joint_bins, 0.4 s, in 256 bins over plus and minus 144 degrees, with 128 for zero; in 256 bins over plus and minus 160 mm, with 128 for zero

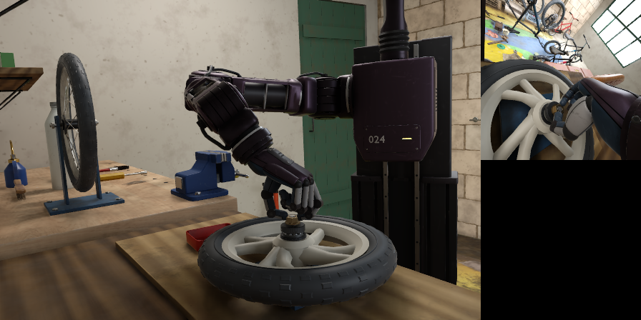R joints 98 40 -105 84 131 -63 -68, 504 -91 107, 0 0 -100, -18 98 -1, 6, tips 15 25 89, 15 51 90, 6 37 59, -8 33 53, -18 33 48. Torso joints 637. Base. Camera 1036 119 278, -87 -48 -12, -48 88 -6

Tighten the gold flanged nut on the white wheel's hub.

141 131 111 145 107 152 179 0 128 129 128 128 127 128 128 128 127 128 128 126 128 128 126 128 128 128 128
